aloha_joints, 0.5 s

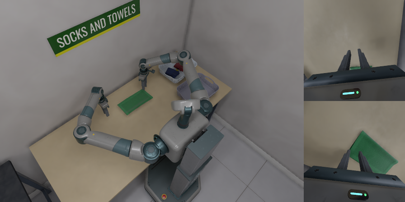R joints 106 31 -119 85 -65 72 17, 658 -201 78, -12 8 -99, -45 88 13, 34. L joints 94 38 -94 91 -81 93 -39, 629 230 109, -13 0 -99, 99 -2 -13, 28. Torso joints 636. Base. Camera -237 527 1487, 42 -39 -82, -66 -75 1
[1.639, 0.663, -1.632, 1.583, -1.413, 1.628, -0.673, 0.22, 1.845, 0.544, -2.086, 1.475, -1.140, 1.254, 0.296, 0.27, 0.636, 0.000, 0.000, 0.000]

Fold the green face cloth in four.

[1.711, 1.013, -1.626, 1.884, -1.473, 1.610, -0.715, 0.22, 1.936, 0.627, -2.170, 1.696, -1.219, 1.074, 0.901, 0.27, 0.636, 0.000, 0.000, 0.000]
